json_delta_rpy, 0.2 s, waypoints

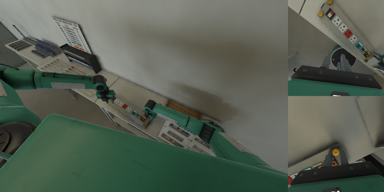R 451 53 54, 0 -1 -100, -62 -79 1, 23. L 428 360 234, 0 -1 -100, 21 -98 0, 32. Base. Head 14 55. Camera 125 20 856, 55 14 -82, 24 -97 0

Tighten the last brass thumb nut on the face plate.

{"right": {"position": {"x": -0.6, "y": 0.8, "z": 0.5}, "rotation": {"roll": -0.1, "pitch": 0.0, "yaw": -4.9}, "grip": 0.14}, "left": {"position": {"x": 0.1, "y": -0.3, "z": 0.1}, "rotation": {"roll": 0.2, "pitch": -0.3, "yaw": -0.5}}, "base": {"forward": 0.1, "left": 0.2, "turn_left": 0.0}}
